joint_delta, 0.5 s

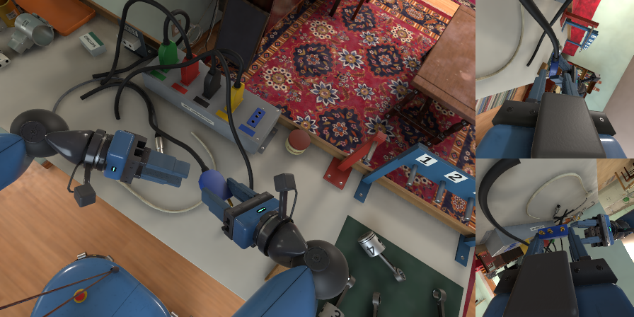R joints 12 12 86 60 -95 119, 535 -115 995, 16 85 -51, -87 37 34, 49. L joints -11 -3 99 62 -56 29, 508 -36 1010, 44 -83 -33, 27 -23 93, 34. Torso joints 790. Camera 392 -179 1485, 40 15 -90, 58 -80 13

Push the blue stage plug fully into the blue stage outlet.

R501501546505476540487 L500501547473476550500 T474
